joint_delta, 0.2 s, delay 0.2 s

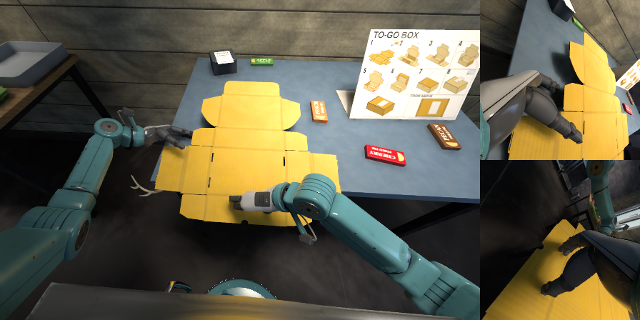R joints 26 27 -50 121 37 -67 -37, 373 -17 800, 34 3 -94, -1 100 3, 81, tips 15 -1 124, 21 94 126, 4 95 125. L joints 37 25 -6 64 85 -73 29, 566 209 848, -18 -96 -22, -87 5 50, 96, tips 15 12 123, 21 -106 124, 4 -106 125. Torso joints 279. Base. Head 4 54. Camera 152 5 1325, 59 4 -81, 7 -100 0

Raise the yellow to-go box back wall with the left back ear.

R498502501500502504498499t500501500i500500500m500500500 L482451464567447551570500t500500500i500500500m500500500 B500500500 E501500
